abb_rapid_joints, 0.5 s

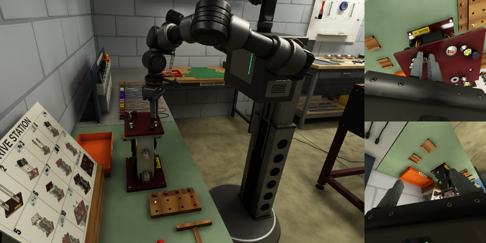R joints 119 70 -99 125 -70 19 95, 455 -334 1122, 25 40 -88, -85 53 0, 100. L joints 112 13 -116 90 -69 21 136, 559 126 1027, 0 0 -100, 51 86 0, 12. Torso joints 765. Camera 667 950 1394, -24 -87 -43, -97 24 4
T_ROB_R: MoveAbsJ [119.1,70.2,-99.0,125.2,-70.1,18.6,94.6], vmax, fine, tool0;
T_ROB_R: g_MoveTo 99.6;
T_ROB_L: MoveAbsJ [111.5,12.8,-116.1,90.3,-68.8,20.7,136.2], vmax, fine, tool0;
T_ROB_L: g_MoveTo 11.9;
Set_torso [765.0];

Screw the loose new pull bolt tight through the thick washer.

T_ROB_R: MoveAbsJ [119.2,70.2,-98.9,125.1,-70.2,18.8,94.5], vmax, fine, tool0;
T_ROB_L: MoveAbsJ [115.2,11.1,-123.3,90.8,-61.4,24.2,88.8], vmax, fine, tool0;
T_ROB_L: g_MoveTo 7.8;
Set_torso [763.6];
